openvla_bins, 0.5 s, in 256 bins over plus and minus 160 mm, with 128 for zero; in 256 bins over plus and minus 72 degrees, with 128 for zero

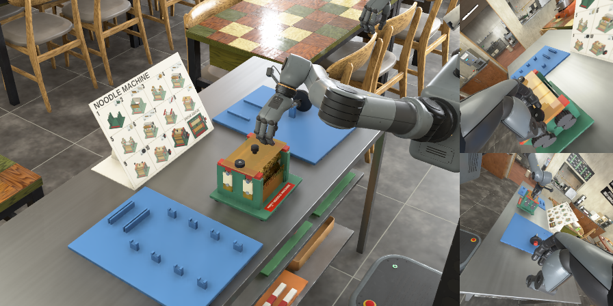R 535 -459 2146, 1 81 59, -82 35 -46, 31, tips 17 23 123, 26 70 125, 6 70 125, -15 70 121. L 115 -53 1783, 1 80 61, 63 -47 61, 26, tips 17 -24 123, 25 -67 124, 6 -66 124, -14 -65 121. Base. Camera 1172, 0 -81 -59

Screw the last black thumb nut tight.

128 128 128 128 128 128 81 128 128 128 128 128 128 128 128 128 128 128 128 128 128 129 129 206 186 14 130 109 120 127 140 125 128 136 125 128 130 128 128 128 128
